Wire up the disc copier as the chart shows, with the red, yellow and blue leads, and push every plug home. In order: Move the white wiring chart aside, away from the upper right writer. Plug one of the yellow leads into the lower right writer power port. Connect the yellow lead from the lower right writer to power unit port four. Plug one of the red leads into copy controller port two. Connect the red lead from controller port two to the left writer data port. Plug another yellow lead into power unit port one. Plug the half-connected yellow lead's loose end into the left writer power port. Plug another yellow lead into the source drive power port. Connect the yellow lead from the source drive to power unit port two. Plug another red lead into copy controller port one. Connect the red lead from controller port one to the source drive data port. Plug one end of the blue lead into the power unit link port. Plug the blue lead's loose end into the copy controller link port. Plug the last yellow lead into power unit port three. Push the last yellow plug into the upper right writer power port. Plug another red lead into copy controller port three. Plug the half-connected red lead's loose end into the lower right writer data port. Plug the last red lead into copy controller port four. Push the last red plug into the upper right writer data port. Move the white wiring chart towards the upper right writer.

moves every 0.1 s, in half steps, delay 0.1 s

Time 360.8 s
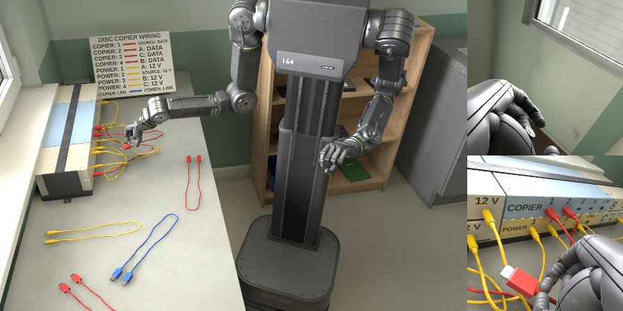C538 R408724551477595476428500569000t515531591i516543592m506538553r492536547l482536543e509683571 L562685471446550432550584521013t514478591i514443591m505463562r491466556l482467550e635667566

R466496454502542500500e454496400
R466498454502542500500
R464500456502542500500t503518488i504483486
R464504458502542500500
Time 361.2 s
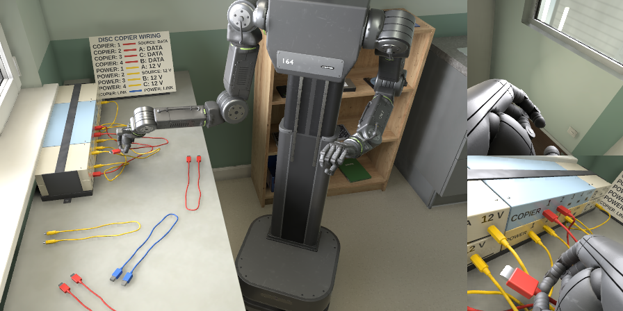C538 R402723543472595484450499586000t515531591i516543592m506538553r492536547l482536543e500683553 L562685471446550432550584521013t514478591i514443591m505463562r491466556l482467550e635667566

R462510462500542500500
R462514468500542500500e430462432
R466514476500536500500e438462442
R476512484502526500500e452468456
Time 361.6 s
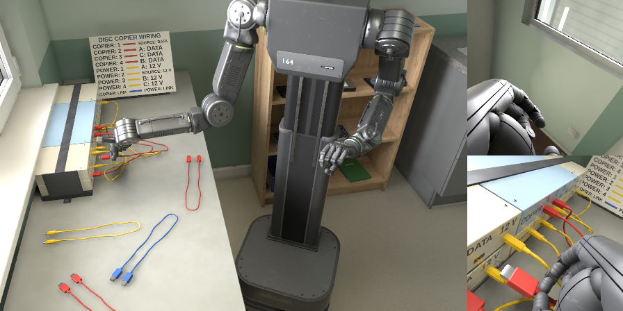C538 R394726537469595493474499597000t515531591i516543592m506538553r492536547l482536543e488678540 L562685471446550432550584521013t514478591i514443591m505463562r491466556l482467550e635667566

R488508492500514500500e472480476
R498502498500506500500
Rt502514492i503487490
Rt501509495i502491494m500501499
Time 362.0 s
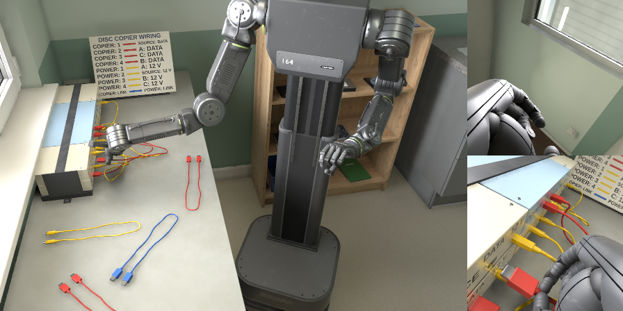C538 R392727535469595496483499599000t515531591i516543592m506538553r492536547l482536543e482673534 L562685470446550432550584521013t514478591i514443591m505463562r491466556l482467550e635667566

hold
R500498500
R494498500496500496500
R486496500492500494500
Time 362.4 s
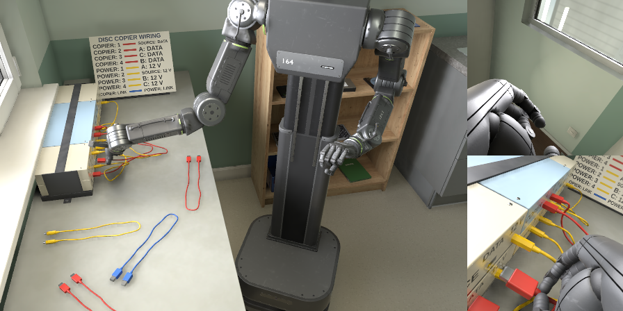C538 R392727535469595496483499599000t515530591i516543592m506538552r492536547l482536543e482673534 L562685471446550432550584521013t514478591i514443591m505463562r491466556l482467550e635667566

R486496500492500494500
R488498502
R492498500
R492496500
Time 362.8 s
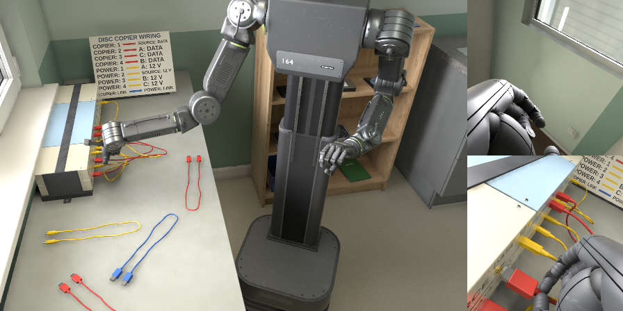C538 R389727535472596492483503599000t515530591i516543592m506538552r492536547l482536543e478672534 L562685471446550432550584521013t514478591i514443591m505463562r491466556l482467550e635667566

R494496500
R496498500e494494492
R496498498t501511494i502490493m500499501
Rt502512493i503488492
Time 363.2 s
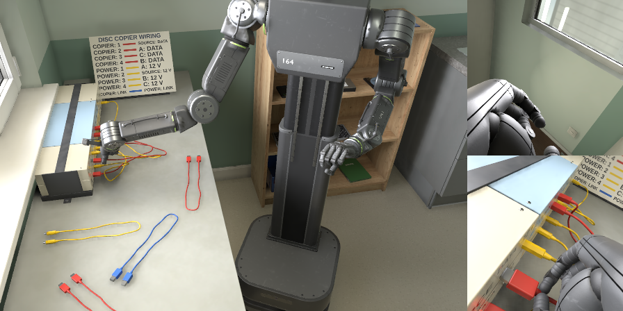C538 R388727535472596492483503599000t514530591i516543592m506538552r492536547l482536543e477671534 L562685471446550432550584521013t514478591i514443591m505463562r491466556l482467550e635667566

Rt502514492i503487490
Rt502516491i503486489
Rt503517490i504484488
Rt503519488i504483486
R496496500
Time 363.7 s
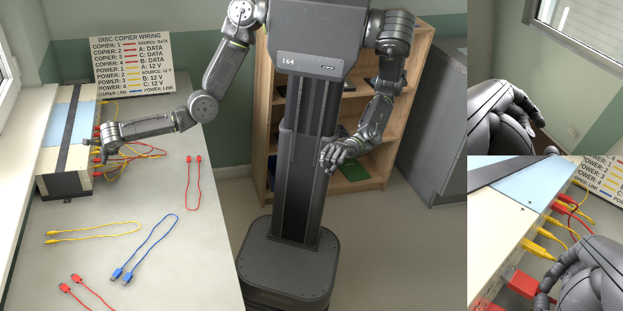C538 R388727535472596492483503599000t514531591i516543592m506537553r492536547l482536543e477670533 L563685471446549432550584521013t514478591i514443591m505463562r491466556l482467550e635667566

R496492500
R494490500
R494490500
R492492498
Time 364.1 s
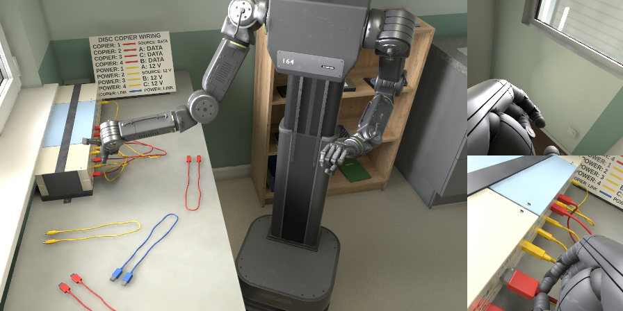C538 R388726535472596492483503599000t514531591i516543592m506537553r492536547l482536543e477670533 L563685471446549432550584521013t514478591i514443591m505463562r491466556l482467550e635667566

R490496498e492492490
R488498496e490488486
R486498494e488488486
R484498494e486488492
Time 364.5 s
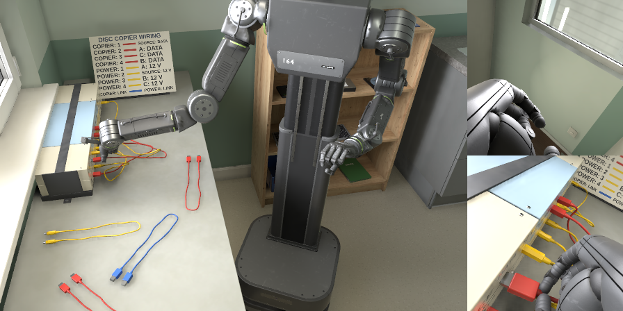C538 R387725535472596492484503599000t512531591i516543592m506537553r492536547l482536543e476670532 L563685471446549432550584521013t514478591i514443591m505463562r491466556l482467550e635667566

R482498494
R480498492
R478498492
hold
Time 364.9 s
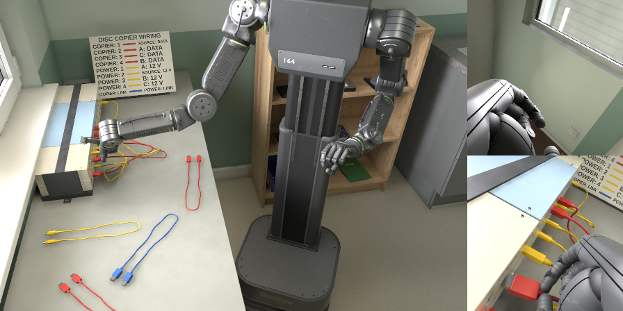C538 R387725535472596492484503599000t511532591i516544592m506538553r492536547l482536543e475669531 L563684471446549432550584521013t514478591i514443591m505463562r491466556l482467550e635667566

R496504498500500500500
hold
hold
R494502496
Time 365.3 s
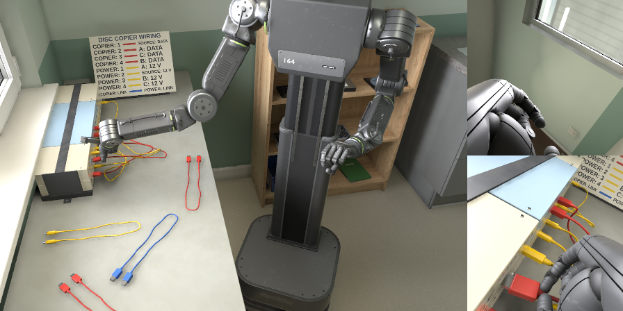C538 R387726535472596492484503599000t511532591i516544593m506537553r492536547l482536543e476669531 L563685471446549432550584521013t514478591i514443591m505463562r491466556l482467550e635667566

hold
hold
hold
R496500498
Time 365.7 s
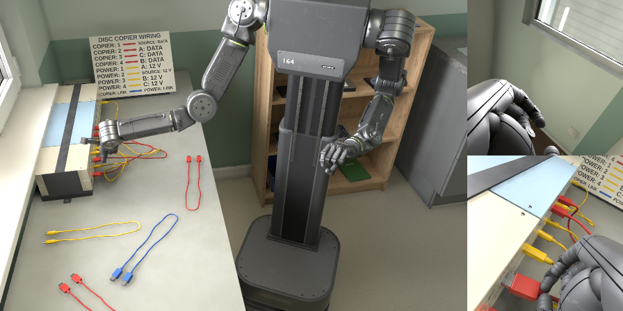C538 R387726535473596492484503599000t511532591i516544592m506537553r492536547l482536543e476669531 L563685471446549432550584521013t514478591i514443591m505463562r491466556l482467550e635667566

R502498498
R506498500
R508500500
Rt505516490i504484488
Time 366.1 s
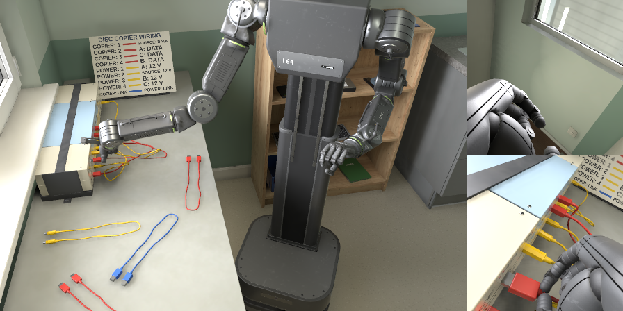C538 R388726535473596492484503599000t512532591i516543592m506537553r492536547l482536543e477670531 L562685471446550432550584521013t514478591i514443591m505463562r491466556l482467550e635667566

Rt504511494i502488492m500501499
Rt504508495i502490494
hold
hold
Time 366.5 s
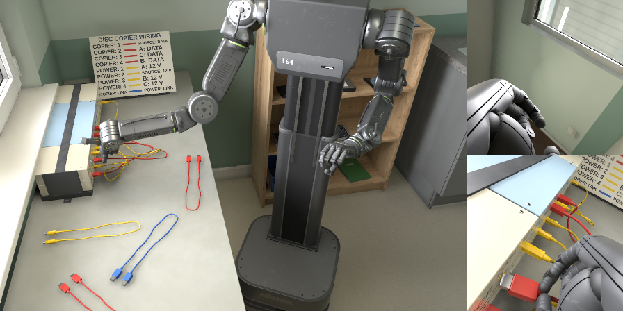C538 R388726535473596492484503599000t512531591i516543592m506538552r492536547l482536543e477670531 L562685471446550432550584521013t514478591i514443591m505463562r491466556l482467550e635667566

hold
hold
hold
hold
R508498502496510498500
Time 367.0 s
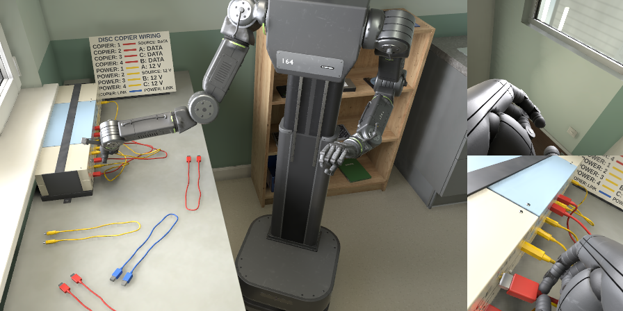C538 R388726535473596492484503599000t512530591i516542592m506538552r492536547l482536543e477670531 L562685471446550432550584521013t514478591i514443591m505463562r491466556l482467550e635667566

R512498504492520494500e492488484
R514500504488526492500e486480474
R512500502488526494500e486476472
R510500500492518496500e490482480
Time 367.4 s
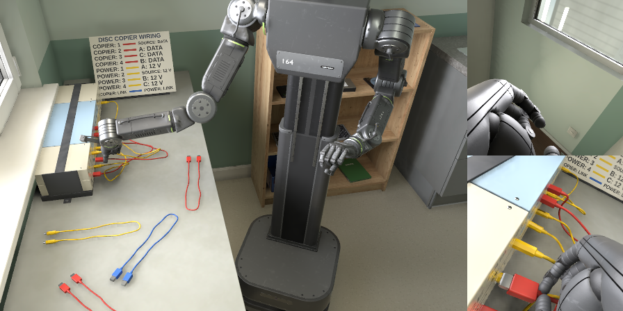C538 R390727536475596490496509600000t512530591i516542592m506538552r492536547l482536543e476668528 L562685471446550432550584521013t514478591i514443591m505463562r491466556l482467550e635667566

Rm500499501
hold
hold
R498496502
R494496500e490490494
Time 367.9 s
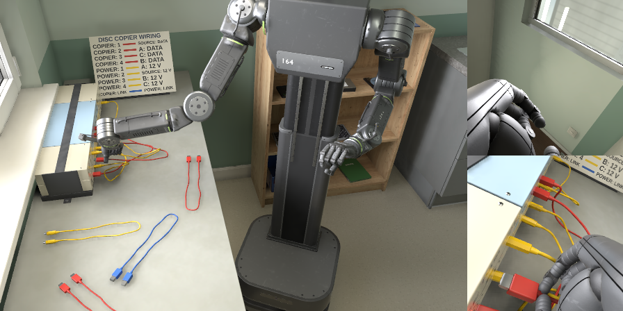C538 R391727535476596489502511599000t512530591i516542592m506537553r492536547l482536543e475666526 L562685471446550432550584521013t514478591i514443591m505463562r491466556l482467550e635667566

R492496500e488486492
R492498498e486486490
R492498498e488488492
R494498498e488490494
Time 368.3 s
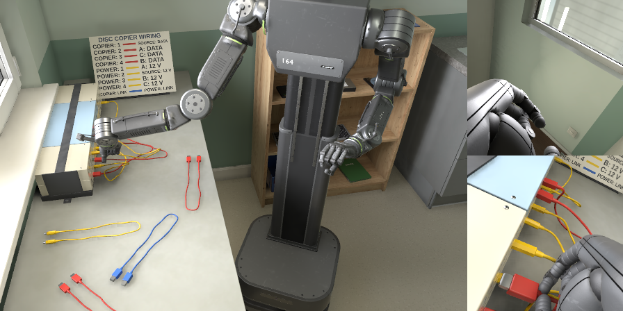C538 R389727535476596489502511599000t512530591i516542592m506537553r492536547l482536543e473664525 L562685470446550432550584521013t514478591i514443591m505463562r491466556l482467550e634666566

R494498500e490490494
Re490490494
R498496500
Rt504512494i502489493
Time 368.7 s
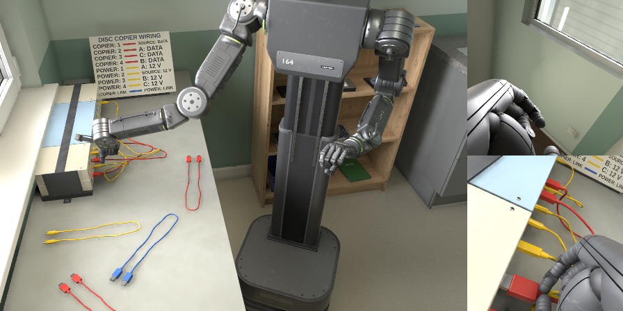C538 R388727535476596489502511599000t512530591i516542592m506537553r492536547l482536543e471662523 L562685471446550432550584521013t514478591i514443591m505463562r491466556l482467550e635667566

Rt504513492i503488491
R498498502t504515491i503487490
Rt505517490i504485488
Rt505519488i504483486
R498492500
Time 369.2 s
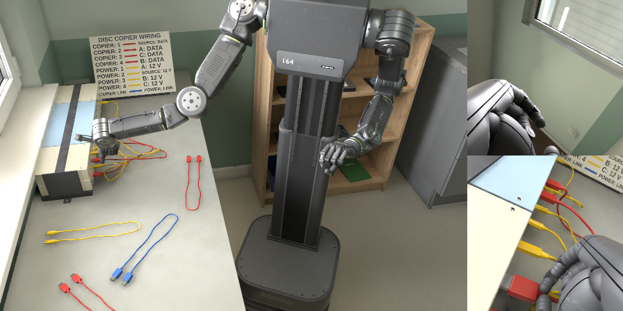C538 R388727535476596489502511599000t512531591i516542592m506537553r492536547l482536543e471662523 L562685471446550432550584521013t514478591i514443591m505463562r491466556l482467550e635666566

R498488498
R496490498
R494494498
R492496500
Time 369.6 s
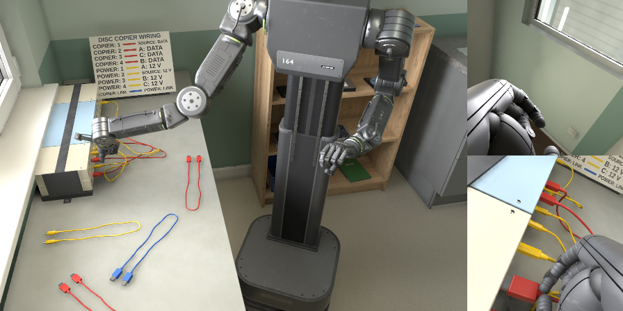C538 R387726535476596489502511599000t511531591i516543592m506537553r492536547l482536543e471661523 L562685471446550432550584521013t514478591i514443591m505463562r491466556l482467550e635666566

R490496498
R488496498
R486498496
R486498496
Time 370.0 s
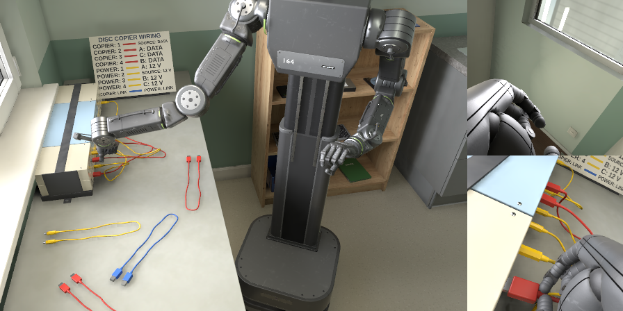C538 R387725535476596490502511599000t511531591i516543592m506537553r492536547l482536543e470661523 L563685471446549432550584521013t514478591i514443591m505463562r491466556l482467550e635666566

R484498496
R482498496
hold
R488500498
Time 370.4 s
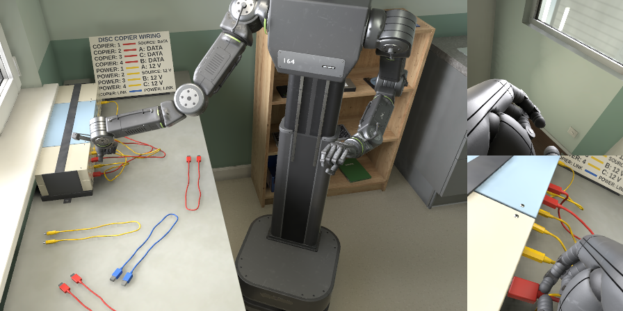C538 R386725535476596490502511599000t511531591i516543592m506537553r492536547l482536543e468660524 L563685471446549432550584521013t514478591i514443591m505463562r491466556l482467550e635666566

hold
hold
hold
R496498500i504483486
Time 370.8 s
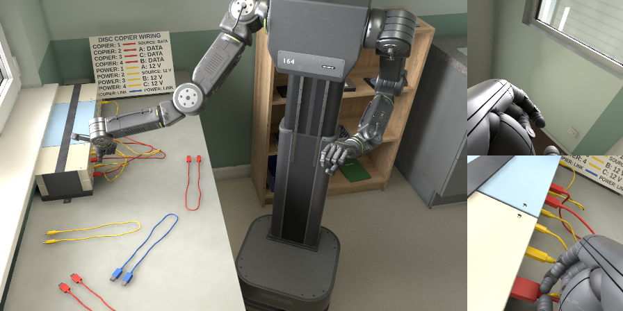C538 R386725534476596490502511599000t511531591i516543592m506537553r492536547l482536543e468660524 L563685471446549432550584521013t514478591i514443591m505463562r491466556l482467550e635666566

R504498502500500500500t506512492i503489491m500500502r500499501l500500501
R506498502t504501497i500503497m499499503r500499502l501498504
R506496502t503492499i498513499m499498506r500498507l501498504
Rt503490500i498515500m500499507r500499505l501498506
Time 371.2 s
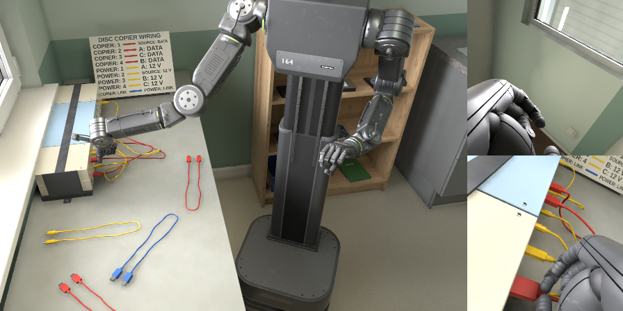C538 R386726534476596490502511599000t512530590i516545591m505537555r492535549l482534545e469661524 L562685470446550432550584521013t514478591i514443591m505463562r491466556l482467550e634666566

R508490504t502490501l500499504
R510480502t501493501i499504501m500501504r500500502l500499502e514498482
R516468502t500498500l500500501e522492464
R530448504t500501500i500499500r500500502e538484444
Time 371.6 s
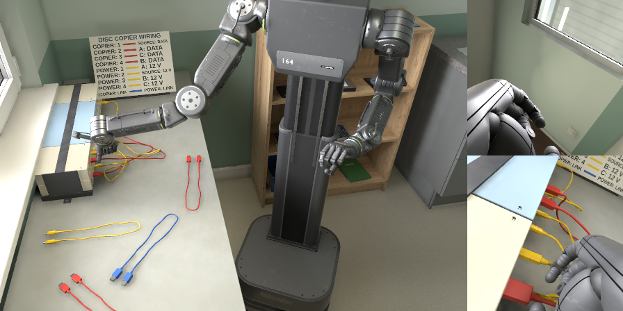C538 R387723535476596489502511599015t515520591i514558592m505536562r492534554l482533550e471661522 L562685471446550432550584521013t514478591i514443591m505463562r491466556l482467550e634666566

R548434508e554476428
R570424512e568468420
R586422516e574456414
R596422518e574438412
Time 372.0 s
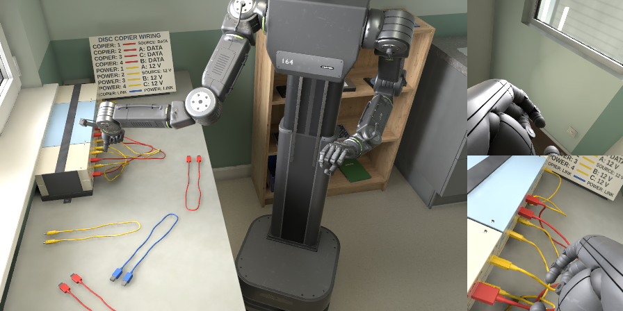C538 R396712536475596489501512599014t515521591i514557592m505536563r492534555l482533550e480657510 L562685470446550432550584521013t514478591i514443591m505463562r491466556l482467550e634667566

R596428520e570424416
R584440518e554426434
R566456514e538440454
R538474508e522464474
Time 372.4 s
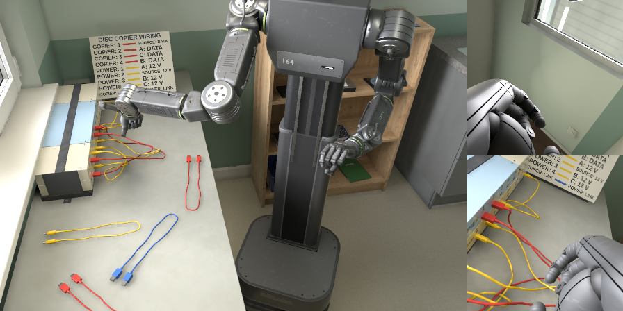C538 R412699539475596489501512599014t515521591i514557592m505536563r492534555l482533550e492645496 L562685470446550432550584521013t514478591i514443591m505463562r491466556l482467550e634667566

Re508484490
hold
hold
hold
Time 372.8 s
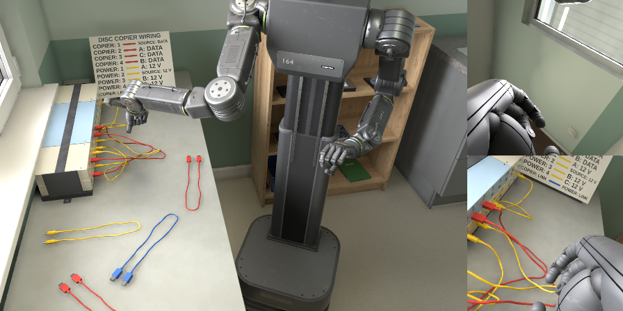C538 R415697540476596490502511599014t515521591i514557592m505536563r492534555l482533550e495640492 L562685470446550432550584521013t514478591i514443591m505463562r491466556l482467550e635666566

R502498502 B500500501
B500500510
B500500527
B499500544
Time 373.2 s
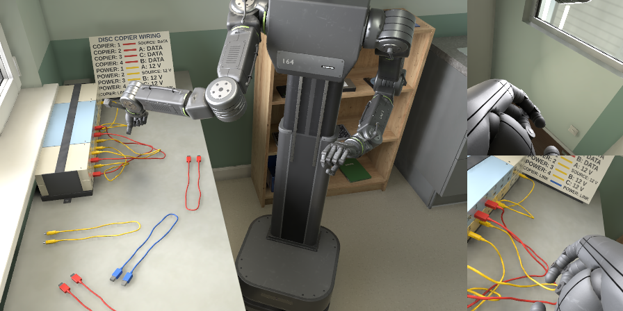C538 R415697536476596489500511599014t515521591i514557592m505536563r492534555l482533550e496640492 L564685470448550430550584522013t514478591i514443591m505463562r491466556l482467550e634666567

B499500555
B499499559
B500499557
B500500547
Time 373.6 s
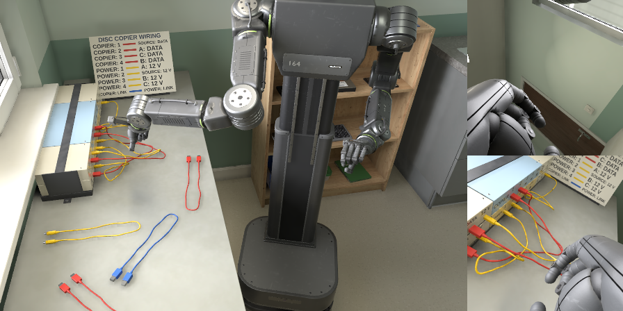C538 R421697512478596485483511598014t515521591i514557592m505536563r492534555l482533550e507640482 L579685472460550423545584530013t514478591i514443591m505463562r491466556l482467550e632666578

B500500531
hold
hold
B500500500
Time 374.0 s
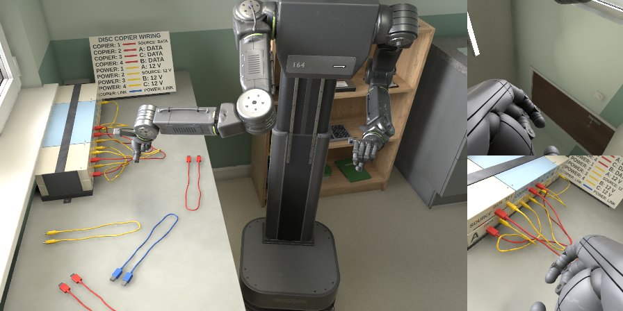C538 R425697501479596484476511596014t515521591i514557592m505536563r492534555l482533550e515640476 L586685473466550420543584534013t514478591i514443591m505463562r491466556l482467550e630666584

R499504502 L499504502
R502514501e500516500 L502516501e501516498
R502530501e500532500 L502532501e502534501
R501546502e500548500 L501546502e500548500
